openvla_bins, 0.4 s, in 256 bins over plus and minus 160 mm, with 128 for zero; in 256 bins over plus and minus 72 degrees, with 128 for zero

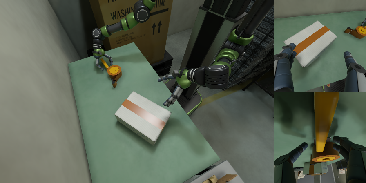R -247 -205 1005, 40 77 50, 75 -59 30, 67, tips 0 -43 145, 12 41 146, -12 41 146. L 133 -3 621, -67 49 56, -14 -82 55, 126, tips 0 74 146, 12 -73 147, -12 -73 147. Base. Camera 1553, -5 -55 -84

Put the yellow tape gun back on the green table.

136 84 85 128 128 128 140 128 128 128 128 128 128 128 128 128 128 128 128 128 128 128 255 128 128 128 128 128 128 128 128 128 128 128 128
